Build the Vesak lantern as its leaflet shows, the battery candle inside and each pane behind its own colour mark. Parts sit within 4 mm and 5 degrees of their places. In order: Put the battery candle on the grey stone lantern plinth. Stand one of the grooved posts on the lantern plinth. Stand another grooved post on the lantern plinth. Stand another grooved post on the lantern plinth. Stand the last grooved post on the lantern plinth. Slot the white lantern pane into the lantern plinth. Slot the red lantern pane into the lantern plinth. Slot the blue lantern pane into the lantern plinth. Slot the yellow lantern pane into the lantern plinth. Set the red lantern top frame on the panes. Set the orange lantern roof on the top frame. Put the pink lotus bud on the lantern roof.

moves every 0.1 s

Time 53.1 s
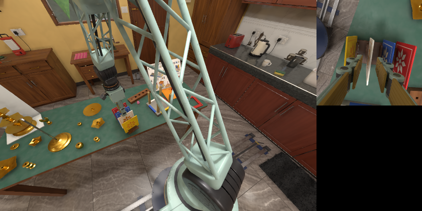C549 R429659372500600500436500576034e470471332

R500525499
R500527499
R500522499
R500515499
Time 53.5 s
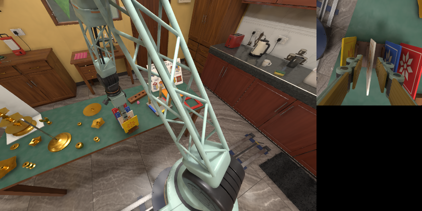C549 R429669372501600500436501576034e465477337

R501507500
hold
hold
R500500500500500500466
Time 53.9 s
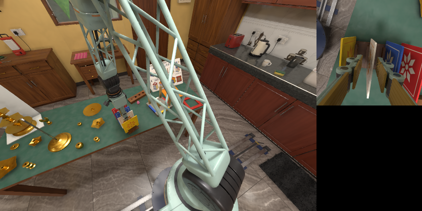C549 R429671372500600500436500576034e464479338

hold
hold
hold
hold
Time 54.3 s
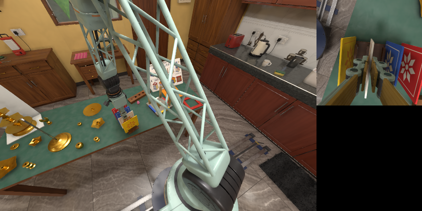C549 R429671372500600500436500576003e464479338

hold
hold
hold
R500492500
R500484500
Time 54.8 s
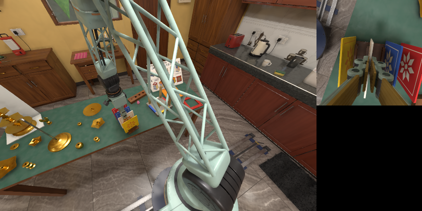C549 R429669372500600500436500576003e464478338

R500474499
R499467500
R500457500
R501451501
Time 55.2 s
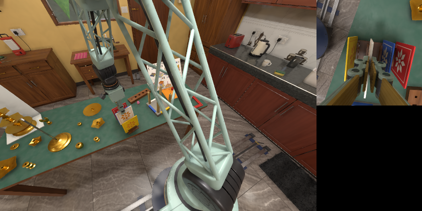C549 R429653372500600501435499576003e472469330

R502448503
R505449507
R512455515
R520462525
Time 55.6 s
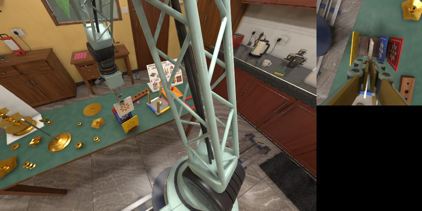C549 R433632376500600501435499576003e486459320

R526470533
R530478537
R532484540500501499500
R533488541
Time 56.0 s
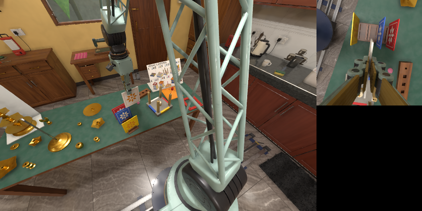C549 R446622392499600499436500577003e496457323

R533492541
R534494541
R534495542
R535496542502501498500
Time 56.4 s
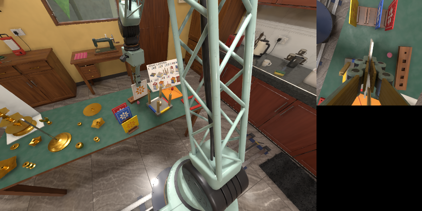C549 R460619410499600498436500577003e503458331

R534496542
R534496542
R534495542
R534496541
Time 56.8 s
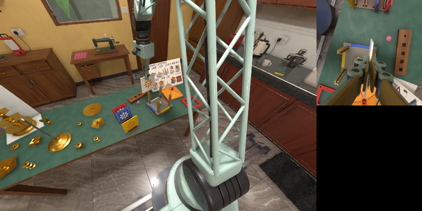C549 R474617428499600499437500577003e509461340

R532498539502501499500
R529501535
R520508525
R511515514
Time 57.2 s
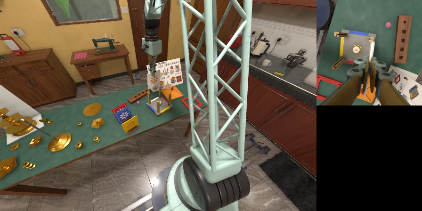C549 R484619441499600499437500578003e514465349

R504516506
R502512502501500499500
R500507500
R500503500
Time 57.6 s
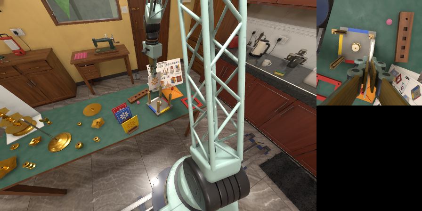C549 R485623441500600500437500578003e513467352

hold
hold
hold
R499502500
R499505499
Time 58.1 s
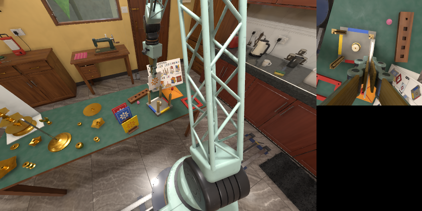C549 R485623442500600500437500578003e513467352

R499506499
R500506500
R500505500
R500506500
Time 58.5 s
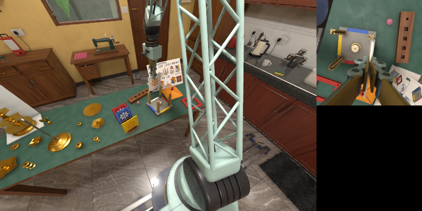C549 R485626441500600500437500578003e513468353

R500505499
R500506500
R500506500
hold
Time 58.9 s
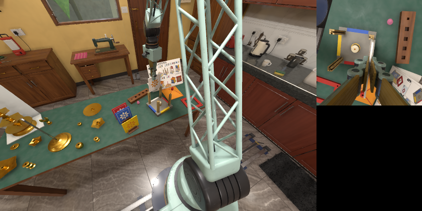C549 R485629441500600500437500578003e512469354

hold
R500500500
hold
hold
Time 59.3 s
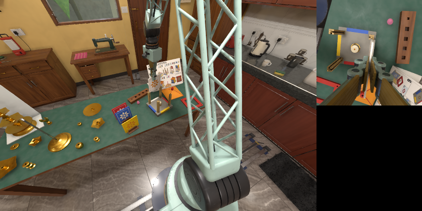C549 R485629441500600500437500578003e512469355

R500504500
R500511500
R500522500
R500532500
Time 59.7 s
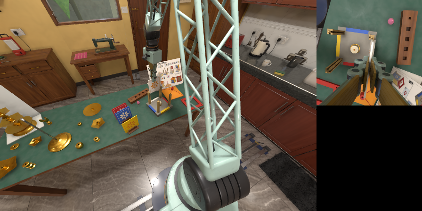C549 R485634441500600499437501578003e511471357

R500538501
R500540500
R500539499
R500538500
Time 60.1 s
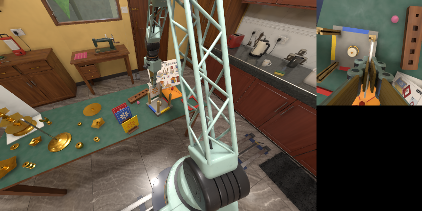C549 R485651441500600499437501578003e508479367

R501533500
R501525500
R500517499
R499512500
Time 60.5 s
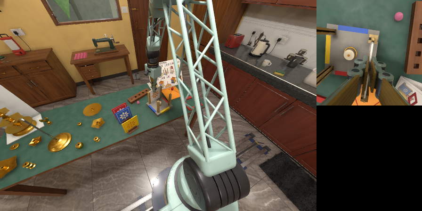C549 R485663441500600499437500578003e507485373

R500507500
hold
hold
hold
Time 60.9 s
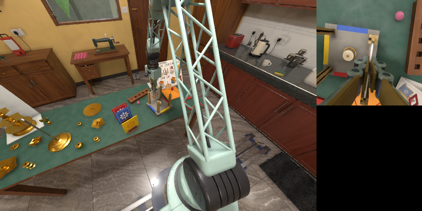C549 R485665441500600500437500578003e506486374

R500501500500500500524
hold
hold
hold
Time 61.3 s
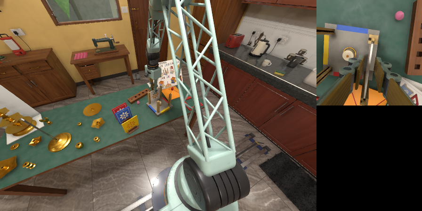C549 R485665441500600500437500578030e506486374

hold
hold
R500491500
R500480500
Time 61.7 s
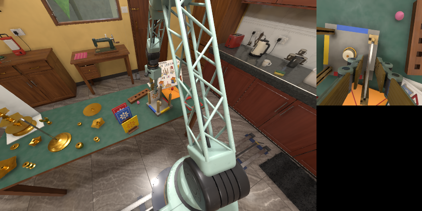C549 R485664441500600500437500578030e507485373

R500465500
R499456500500500500504
R493457495
R485466490
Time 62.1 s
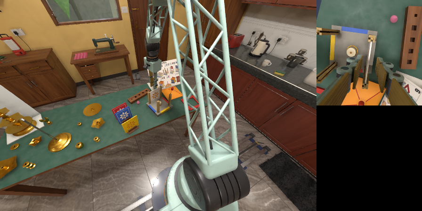C549 R484647441499600501437499578034e509476363

R471484483
R459497474
R452506471
R453510470499499500500
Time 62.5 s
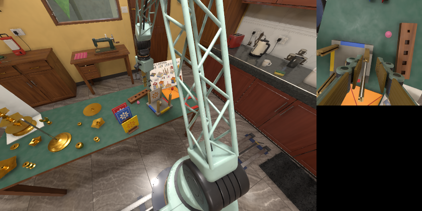C549 R468643431500600501437500578034e501473356

R454512470
R453512471499499501500
R453510470
R454511470
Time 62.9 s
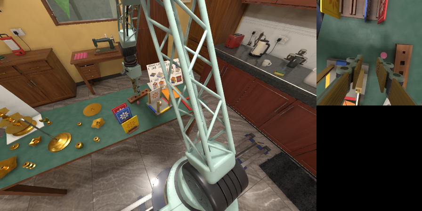C549 R448648418501600501437500577034e488474351

R454511470
R453512470499499502500
R453512470
R454511471
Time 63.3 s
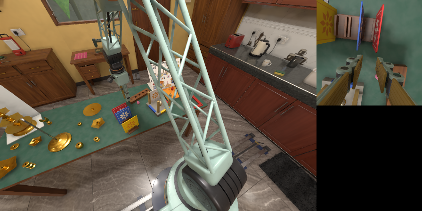C549 R428653404501600501436500577034e474477346

R457510473
R463509476499499501500
R474507483
R484505490
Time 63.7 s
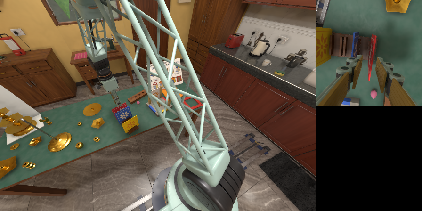C549 R413657394502600501435501576034e464480341

R493502496
hold
hold
hold
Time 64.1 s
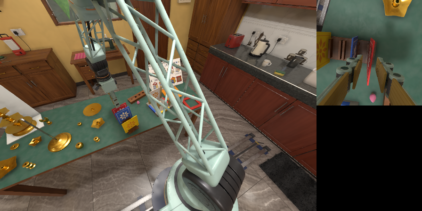C549 R411658393501600500435501576034e463481341

R500507500500500501500
R500516500
R500525500
R500528500
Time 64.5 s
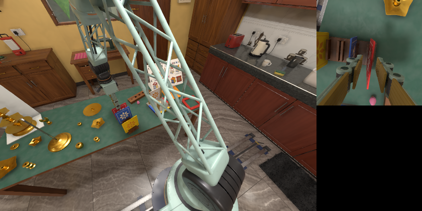C549 R411664393500600500435500576034e460484344

R500523500
R500515499
R500506500
R500502500
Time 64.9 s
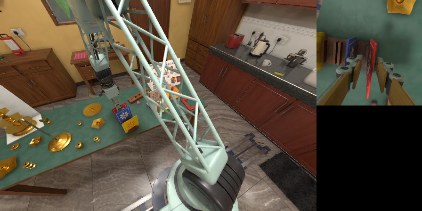C549 R411671393500600500435500576034e458488347

hold
R500500499500500500466
hold
hold
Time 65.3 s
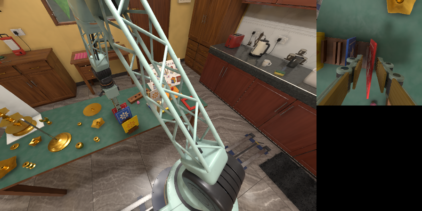C549 R411671393500600500435500576029e457488347

hold
hold
hold
hold
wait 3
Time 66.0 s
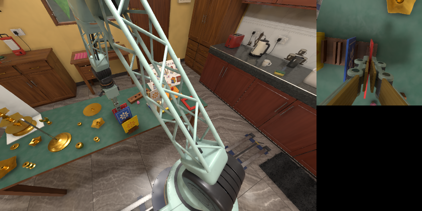C549 R411671393500600500435500576003e457488347

R500492500
R500483500
R501472500
R500465501
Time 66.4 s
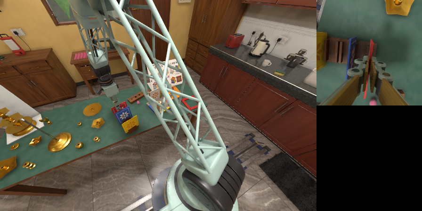C549 R411664393500600500435499576003e461484344

R500455500
R500449500
R504447502499498500500
R510449505499496500500
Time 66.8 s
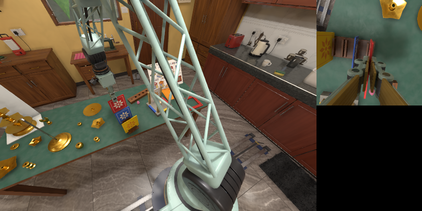C549 R412643393499600501435499576003e470473335

R521454510499491499500
R532462514499486499500
R540472518499483499500
R544479519500482499500
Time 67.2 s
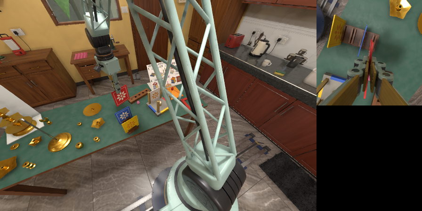C549 R424626399498600500421499562003e483464331

R545484519500482498500
R545488519500482498500
R544491519500481498500
R545494519500481498500
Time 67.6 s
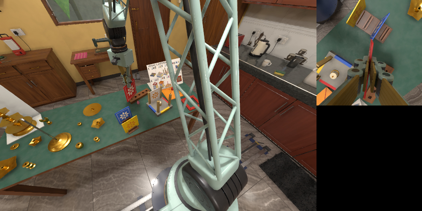C549 R443620407498600499407499538003e495460332

R545495519501481498500
R545494519501481498500
R544494519501481498500
R544495519501482498500
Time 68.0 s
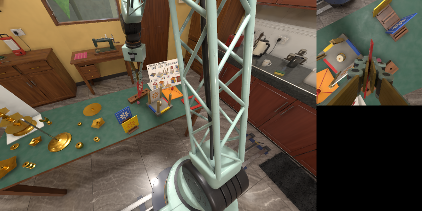C549 R462617415498600500401498510003e505459334

R545495519500482498500
R545494519500481498500
R545495519501481498500
R545495519501481498500
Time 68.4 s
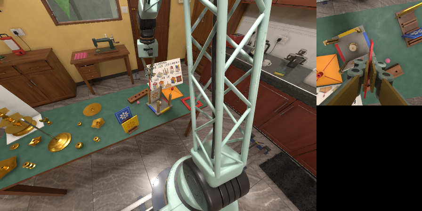C549 R481615423499600499402498482003e514458336

R545495519501481498500
R544495520501482498500
R544495519500482498500
R544496518500482498500
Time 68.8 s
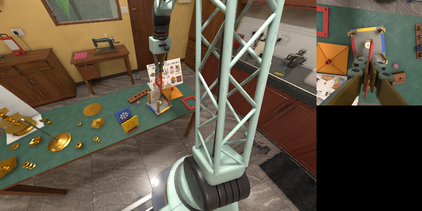C549 R500612432499600499411498455003e523458339

R541502517501483499500
R534510515501486499500
R521520509501492498500
R508526504501496498500
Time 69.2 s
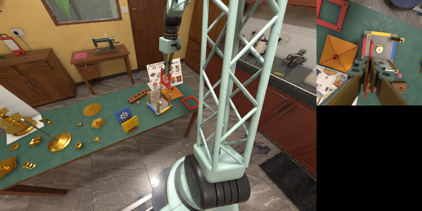C549 R514616438498600499421498438003e528461345

R502523501
R501516500
R500507500
hold
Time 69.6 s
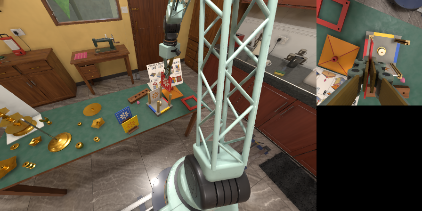C549 R514623438500600500422500437003e528463348

hold
hold
R500501500
R500503500500501500500
R501505500
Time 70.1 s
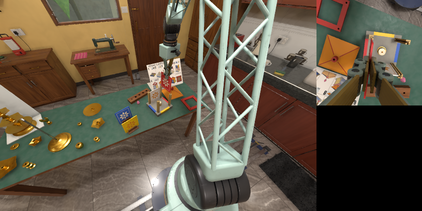C549 R514624438500600500422500438003e528463349

R501506500
R500506500
R500506500
R500506500
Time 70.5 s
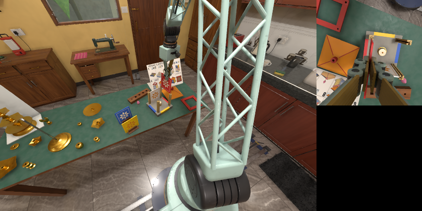C549 R514626438500600500422500438003e528464350

R500506500
R500506500
R500505500
hold
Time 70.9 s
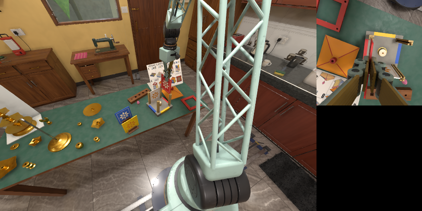C549 R514629438500600500422500438003e527465352

hold
hold
hold
R500507500
R500515500
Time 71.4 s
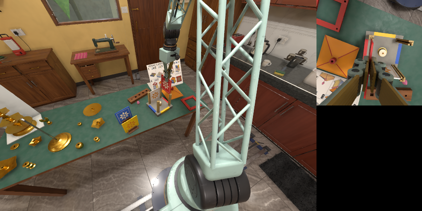C549 R514631438500600500422500438003e527465352

R500527500
R500534499
R500540500
R500540500
